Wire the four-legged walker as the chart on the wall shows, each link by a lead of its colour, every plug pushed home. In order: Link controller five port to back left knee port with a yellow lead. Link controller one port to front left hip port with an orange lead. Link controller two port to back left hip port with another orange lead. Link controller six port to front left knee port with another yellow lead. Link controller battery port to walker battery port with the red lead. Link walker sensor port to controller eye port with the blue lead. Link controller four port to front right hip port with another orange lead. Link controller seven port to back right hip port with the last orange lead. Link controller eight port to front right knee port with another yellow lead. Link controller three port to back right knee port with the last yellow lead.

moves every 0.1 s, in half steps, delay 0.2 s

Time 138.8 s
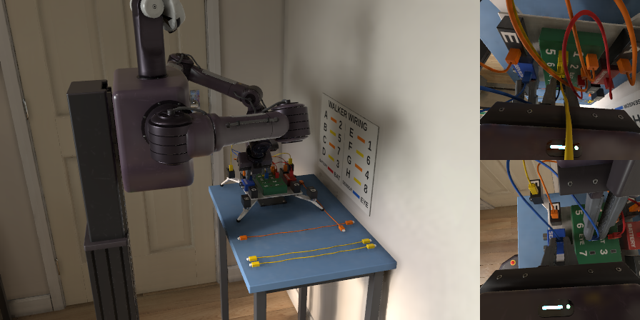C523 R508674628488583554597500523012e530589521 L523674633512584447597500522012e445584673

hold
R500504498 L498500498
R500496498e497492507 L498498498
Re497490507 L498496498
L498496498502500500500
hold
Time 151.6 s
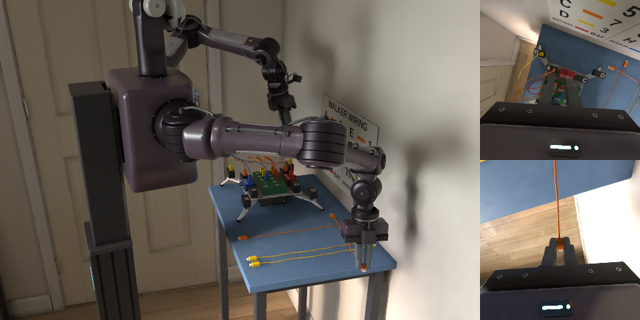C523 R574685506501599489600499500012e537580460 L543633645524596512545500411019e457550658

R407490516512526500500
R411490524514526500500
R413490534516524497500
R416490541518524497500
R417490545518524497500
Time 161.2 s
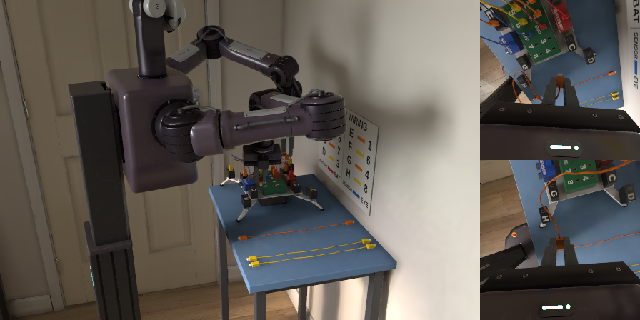C523 R515652586497592539600500509012e544575492 L539647612499600491598500481012e475559650

R488472592527490503500e501516528 L493528517478474502500
R487496586525490504500 L493538517474476501500
R489528567521492502500 L493546519471478499500
R492558546514494502500 L493552519471478497500
R491572530511494502500 L493556517471478495500
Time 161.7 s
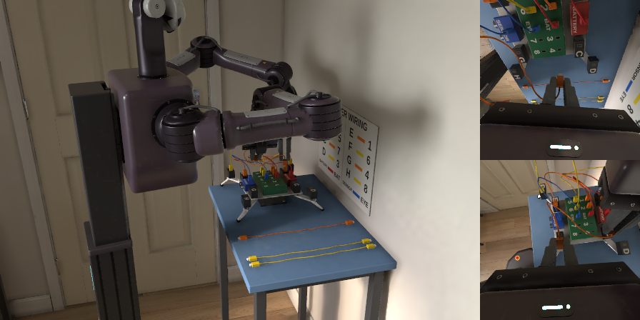C523 R512649610489581558598500518012e544581500 L538656617501595468600501505012e467570660

R491574520506496501500e497548517 L493554516473480495500
R494562513504498501500e495534517 L494542511479484496500
R495544507502498500500 L495528507485488495500
R498522500502498500500 L496514503491494497500
L498504498
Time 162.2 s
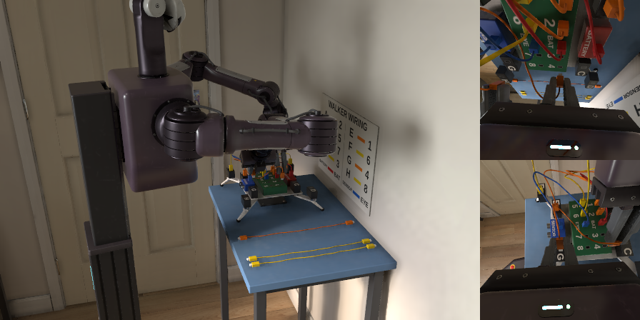C523 R510666617486577562597500522012e543592505 L537669622512585448598500522012e457582667

hold
hold
R498498498
hold
hold
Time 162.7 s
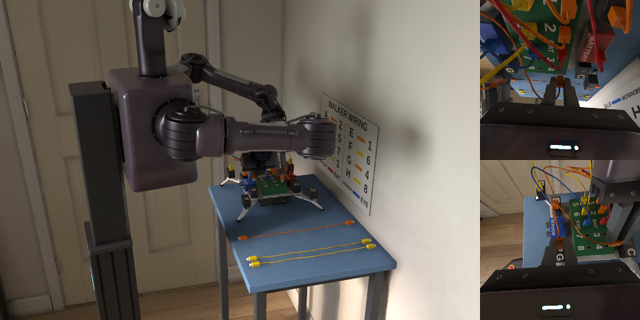C523 R510667617486577563597500523012e543593505 L537670622512584447597500523012e457583667

R499498496 L499498496
hold
hold
L499498496
hold
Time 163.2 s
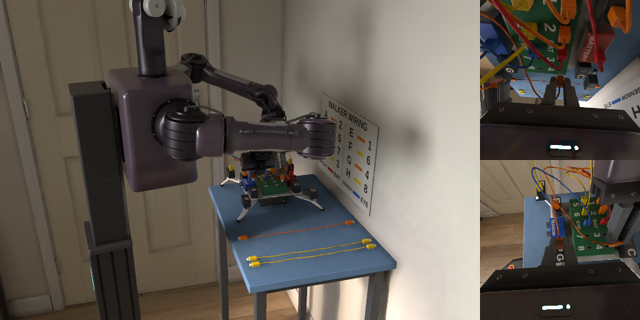C523 R510667617486577562597500523012e543592505 L537670622512584447597500523012e457583667

R497498496504500501500
R497500496511500502500
R497504496519500505500
R497504496528500507500
R497504494532500509500
R497504496534500508500
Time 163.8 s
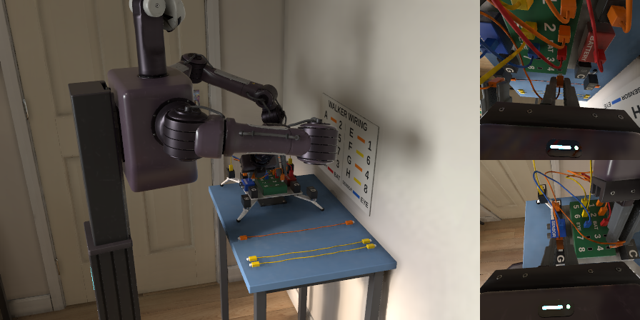C523 R510667617484569570597500523012e543598497 L537670622512584447597500523012e457583667

R497504496534500508500
R497506496532500507500
R497506496532500507500e485540474
R498504498534500508500
R499504496534500508500 L498500498
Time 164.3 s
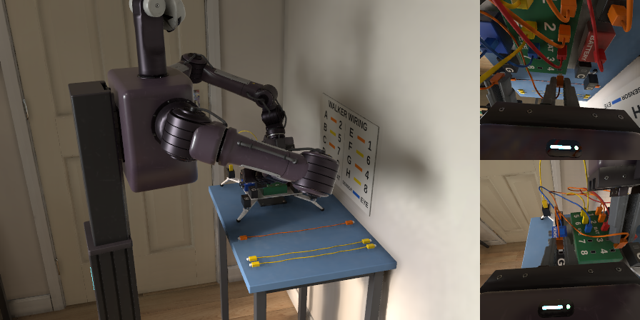C523 R509669617479543588597500523012e540611486 L537670622512584447597500523012e457583667

R497506496532500507500 L497502496
R497510496523500506500 L497506496
R498510498 L497510494
R498512498 L497512496
R500512498 L498512498
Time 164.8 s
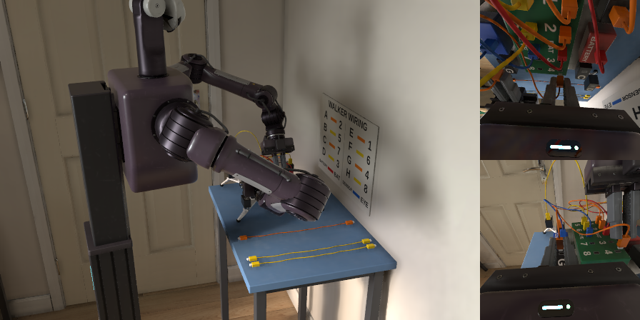C523 R509671616477518596597500523012e534622484 L536671622512584447597500523012e457584667

R500512498 L500510498
R498514498 L498514498500500500500
R498516500 L498516498
R498518500 L500516498
R498516500 L500512498
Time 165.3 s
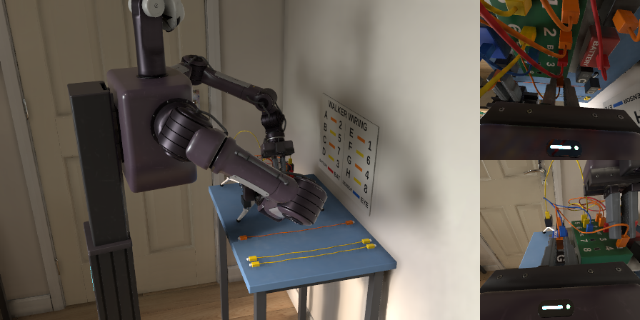C523 R510673616478516596597500523012e533623484 L536674621512584447597500523012e458585667

hold
hold
L500514498
L500516498
hold
hold
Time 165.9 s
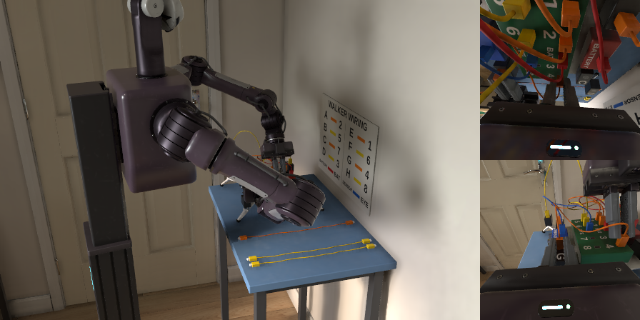C523 R510674616478516596597500523012e533624485 L536674621512583446597500522012e458585666

R498504498 L500506498
R498498498 L500498498
R498496498 L499496496
hold
hold
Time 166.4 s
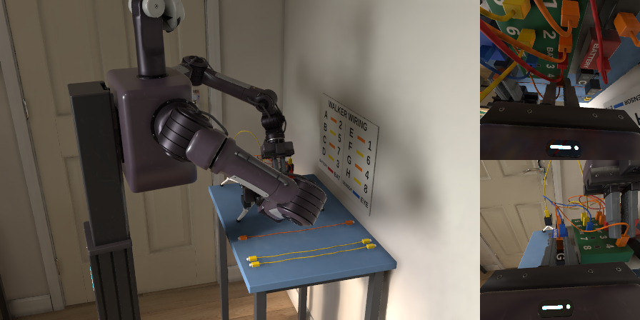C523 R510674616477518596597500523012e534623484 L536674621512584447597501522012e458585667

hold
R497496496502500500514 L500496498500500498515
R497496496502500500507 L500496498500500498507
hold
hold
hold
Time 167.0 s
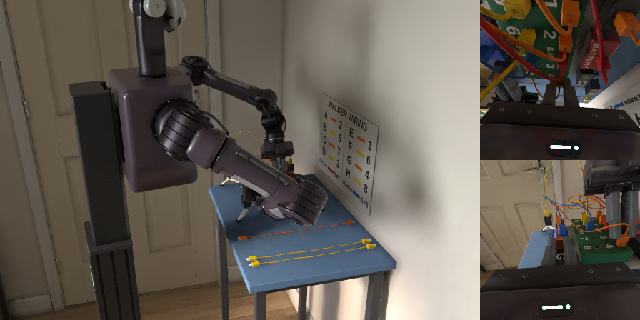C523 R510674616478517596597500523017e534623484 L536674621512584447597500522012e458585667

hold
R499500496 L498498498
R503496485 L495488505
R507492468e506484479 L494472513
R512488443e506474456 L492452526
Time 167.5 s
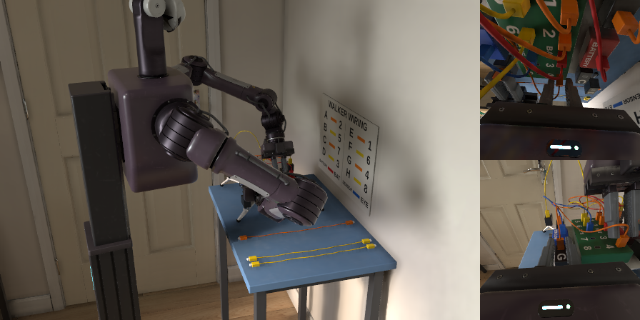C523 R510674615478517596597500523019e534623483 L536673622512584447597500523019e457584667

R515484422498500500500e503466435 L496434533502504502500
R518464418491500497500e503448424 L511430527513512504500
R517446422485500497500e505428424 L531432515521520504500
R515434434477502494500 L540434507523526504500
R509432446468504493500 L542436507525526504500
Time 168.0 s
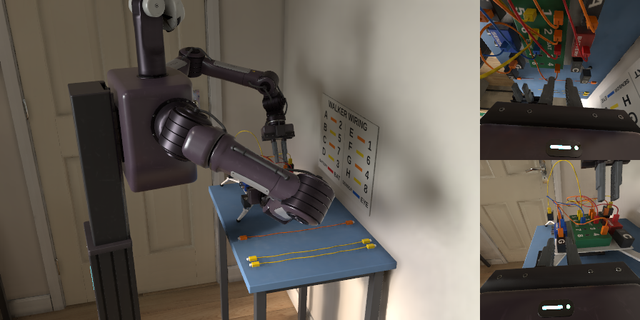C523 R514666596478524595597500522019e535610465 L539656630507588453599500514019e460574665

R502444455466506492500 L540436507527526501500
R499464460466508492500 L538438506526526499500
R498478464466512494500 L536442506524526498500e559446429
R496486466467514496500 L534446506524526498500e549442422
R494490468467514496500 L528454507524528496500
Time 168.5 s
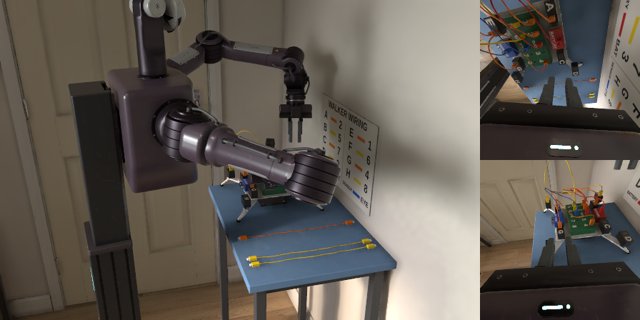C523 R515653583488553584599500515019e533592454 L550639632497597475599500489019e477559648

R494492468465514496500 L519466505521528494500
R495494472465514498500 L509480505519530495500
R494500475465514498500e524454553 L503488506517530495500
R494506477465514498500e526452565 L498494502515532493500
R494508479465514500500e523456573 L496498501513532492500
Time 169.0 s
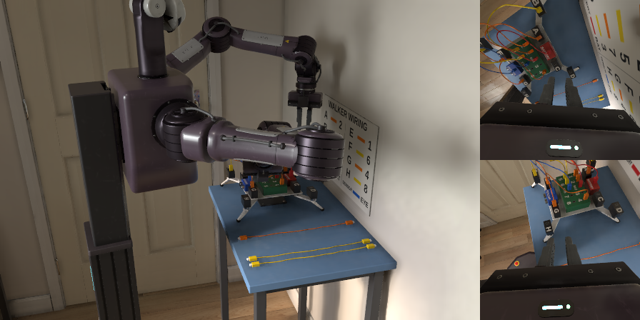C523 R514652575499577564600500501019e538581461 L556631633498600495592500462019e482549636

R493512483466514502500e520462580 L494502501513530492500
R493516485466514502500e517468582 L492504501513532492500
R491520485466514502500e511474587 L492504501513532492500
R492526487466514504500e507482584 L492504499510532490500
R492530489466514504500 L492502499510532488500e480504524
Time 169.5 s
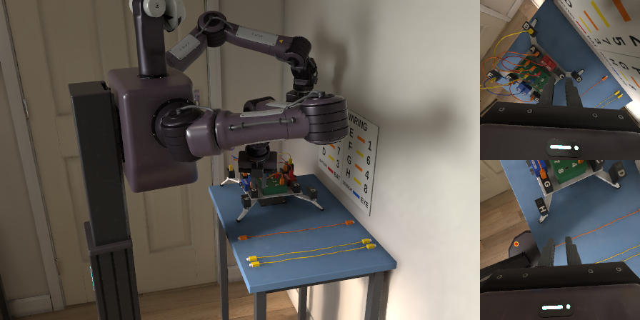C523 R513656570505593535599500487019e543571482 L555632633506600507576500435019e477545638

R490530492467514506500 L492502499510532488500e481508528
R490530492469516508500 L490504500508532488500e481510528
R492532491469516508500e490498573 L492504499508530488500e479514530
R492530491469516508500e486488571 L494502499506524491500e483516527
R493528493471518507500e483490566 L494502499505518493500
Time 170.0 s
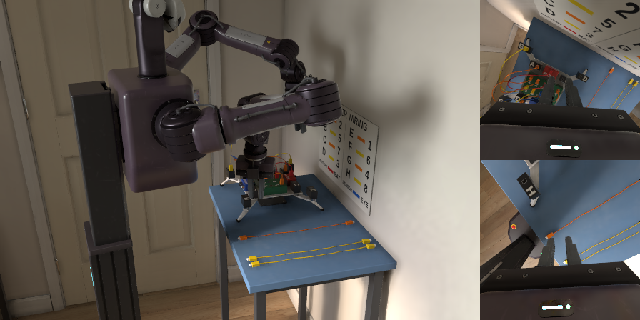C523 R511665567501600504596500473019e542569504 L553633634520597512553500415019e470546646

R491526494471520509500e486504557 L496500499
R490524492473520511500e483504554 L498498498500502498500
R492524491476522512500e484500546
R493522493476524512500 L499498496
R491520495478524512500
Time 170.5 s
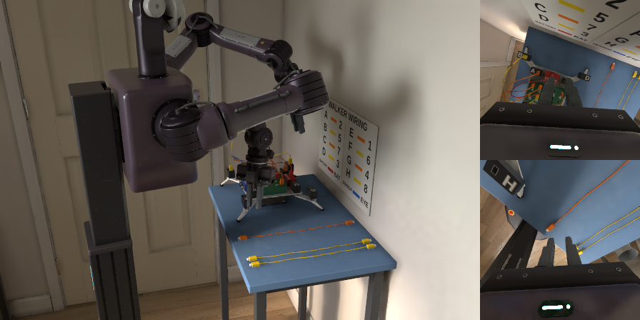C523 R509672566489597478589500455019e538568520 L553633634525596512545499411019e467547649

R491518495480524514503e493526528
R491516494480526514500e490522526
R491514494482528513500e495528517
R491514495484528515500e498536511
R493514495485528517500e496532511
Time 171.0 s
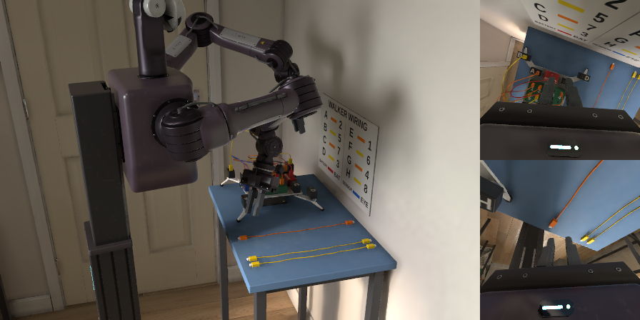C523 R507677565469588464575499434022e536576527 L553634634525596512546499411019e467547649

R491514495485528517500e496528511
R491514495487528517500e495520509
R491516495487528519500e499526506 Le508506499
R491516494487528519503
R489514494489526520500
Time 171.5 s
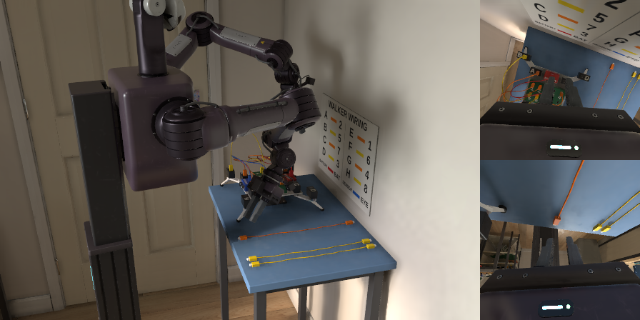C523 R505682565445576464554500416022e536583528 L553633634525596512546499411019e468547650

R491512495491528520500
R491514494491528520500
R491514494491526520500
R493512495495522517500
R495508495498516513500
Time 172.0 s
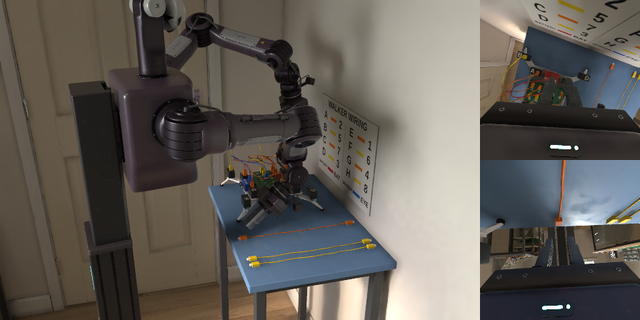C523 R503686564424559475531499405025e537594525 L553633634525596512546499411019e467547650

R495502495499508506500
hold
hold
hold
hold
hold
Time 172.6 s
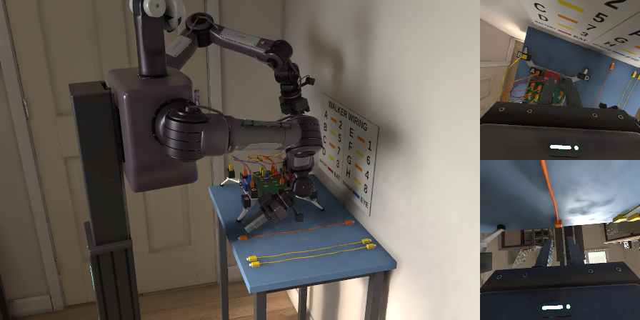C523 R503687564419555480524500403025e538598522 L553633634525596512546499411019e467547650

R499500496
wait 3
R495506497500500500494
R495514497
R493520497500502500500
R493524497
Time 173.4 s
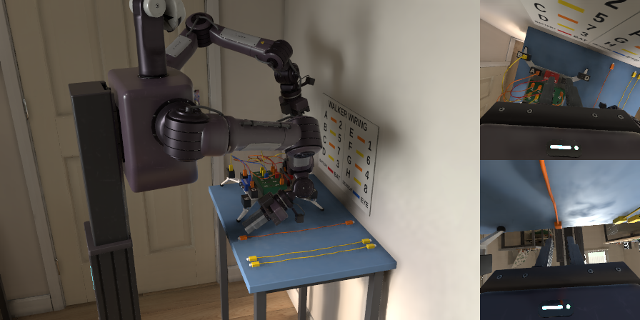C523 R502689563419555480524500403025e537599523 L553633634525596512546499411019e467547650

R495522497
R496518499
R498512498
R497506496
hold
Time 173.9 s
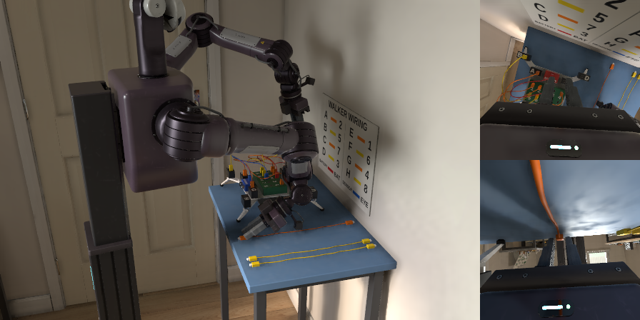C523 R502695564418554481523500403019e535603525 L553633634525596512546499411019e467547650

hold
R498500498500500500481
hold
R497498496
hold
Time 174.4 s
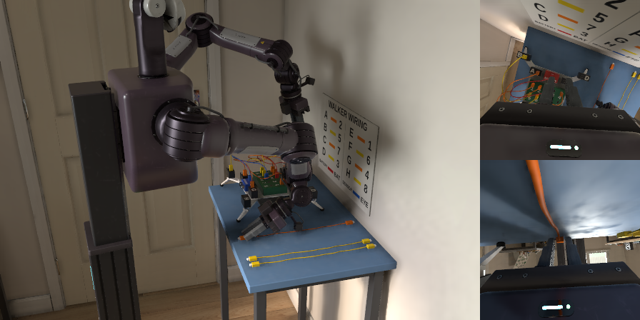C523 R502695564418554481523500403019e535603525 L553633634525596512546499411019e467547650

hold
hold
R497496496
R499484496
R501470496
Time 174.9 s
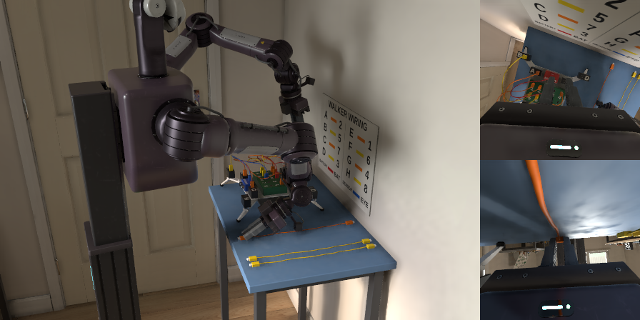C523 R502695564418554481523500403012e535603525 L553633634525596512546499411019e467547650

R503454491503496493500
R506446487504490487500e521450478
R513460483505486481500e514448485
R518480485508480476500
R520492484510478474500
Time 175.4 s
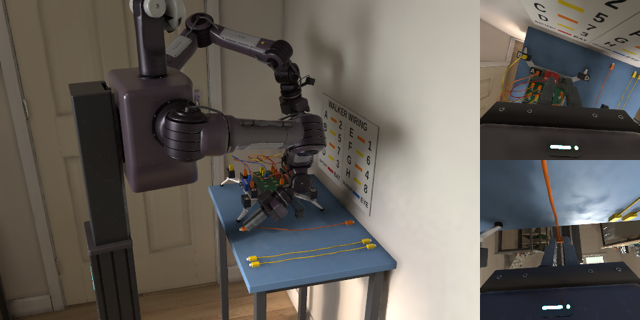C523 R504684562425562477529500404012e540593518 L553633634525596512546499411019e467548650

R520494484512478474500
R522494484514478473500
R522492484514480473500
R520492484514480475500
R520494484516478475500 L499500494502502500500
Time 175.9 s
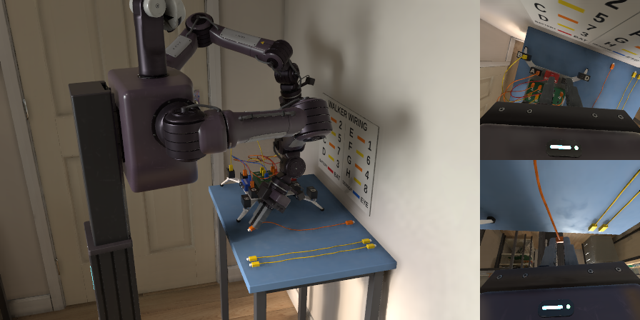C523 R510682558449582472548500412012e542583514 L553633634525596512546499411019e467547650

R520494484516478475500e503464481 L511510480503504495500
R522494484516478477500e502464479 L524524461506506489503
R522496484519478478500 L535536443507508484500
R521496482519476480500 L546542429509510480500
R523494482519476482500 L549546422510512478500
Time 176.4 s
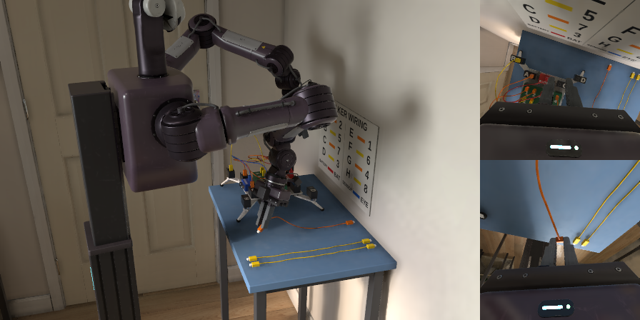C523 R516681554475594478566500425012e542574507 L558639626532594514542500409019e472549647

R523494482519476482500 L549548422510512476500
R522496484519474482500 L548548425510512476500
R522496484520474484500 L548546425508512476500e554532450
R521496482520474486500 L548546425508512476500
R523498482520472488500e502508431 L548548427508510474503
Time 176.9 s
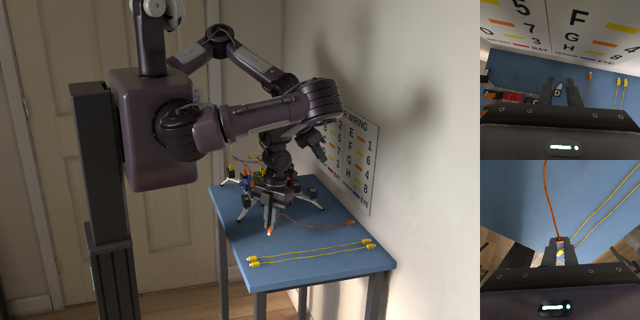C523 R523680549495600493582500443012e543568496 L572652605553583517531500405022e487557636

R524498484521472490500e499516425 L545554433506510475500
R523498482521472490500e493520416 L541560444506508477500e537576467
R522498484521472492500e487534403 L535566457506506477500e532586474
R522498484521474492500e480542400 L529572470506504477500e524592477
R518498487517480495500e478530421 L523574480504502477500e513592483
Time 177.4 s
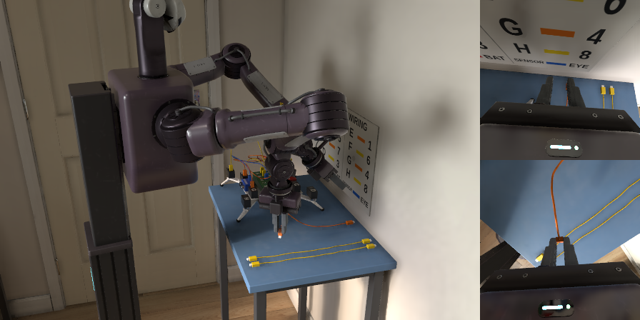C523 R530680544504599513595500467012e541573473 L584669588571568517523500403025e498574624

R511498492511484496500 L518572487504500479500e509586482
R504498497506490497500 L513558494503500483500e501574484
R500498500502498500500 L510542496502500489500e498558488
L504522501501500494500
hold
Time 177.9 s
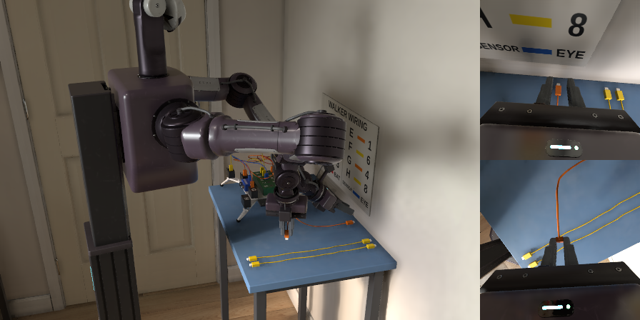C523 R533680542505597524598500479012e537577461 L589686583581555519523500403025e499595620

hold
hold
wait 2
R497500505 L497498505
L497500505
L497500505
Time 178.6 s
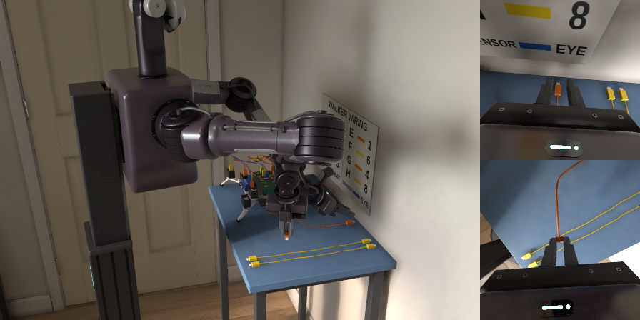C523 R533680542505597524598500479012e537577461 L590687583582554519522499403025e499596620

R498498502
hold
hold
L496508499500500500494
L494520499500498500500
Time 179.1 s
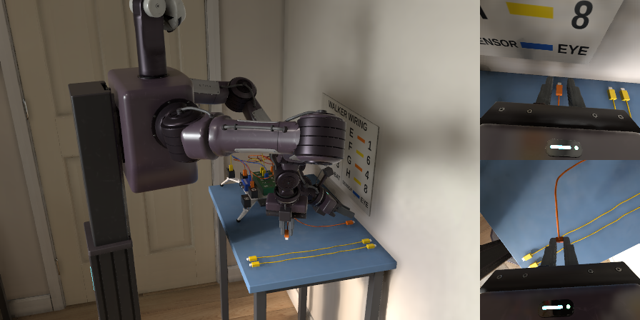C523 R533680543505597524598500479012e537577461 L590687584582555519522499403025e499596620

L494526499
L495528497e498530488
L495520497e497530492
L496512501e496522499
Le496512503
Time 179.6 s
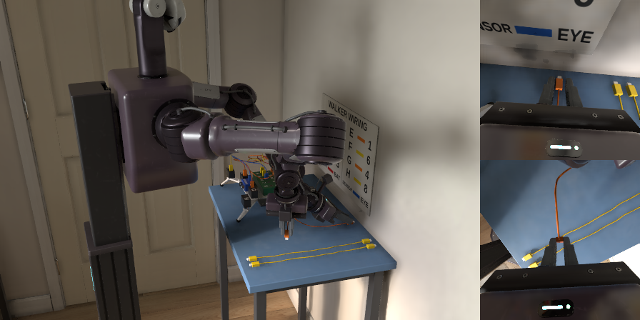C523 R533680543505597524598500479012e537577461 L589694583581555519523500403019e499601618

hold
hold
L498498500500498500481
hold
hold
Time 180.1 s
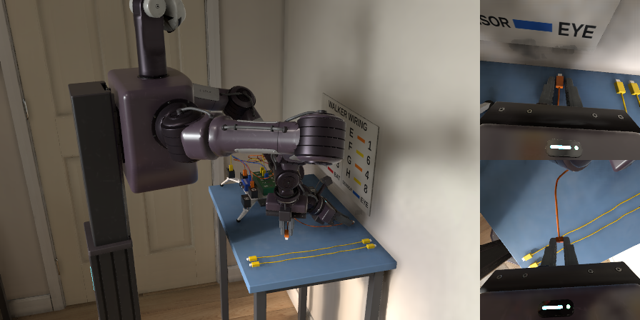C523 R533680543505597524598500479012e537577461 L589695583581555520524500403019e498603619

hold
L496496501
L492484499
L488468500
L478452502499498504500
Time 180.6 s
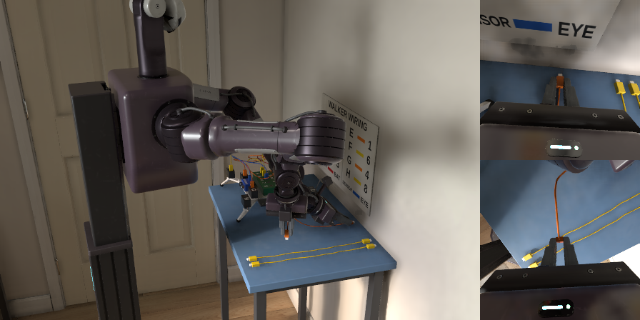C523 R533680543505597524598500479012e537577461 L588694583581555520524500403012e498602619

L470440505497494509500
L466440514495488517500
L464450525492482526500
L462454529491480528500
L462456529489478528500
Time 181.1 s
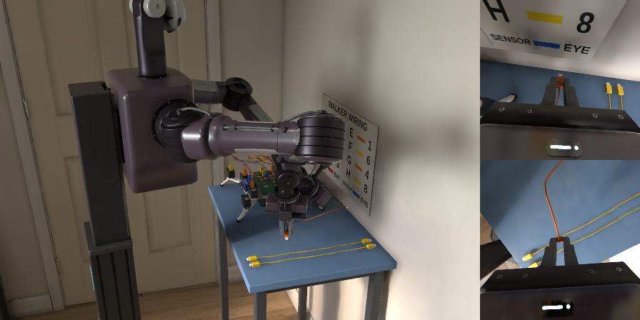C523 R533680543505597524598500479012e537577461 L581679586572565524532499405012e495597630

L460456529487478529500e499490504
L460458529487478529500
L460458529487478529500
L460458529485478529500e504460501
L460456529483478527500e503438508
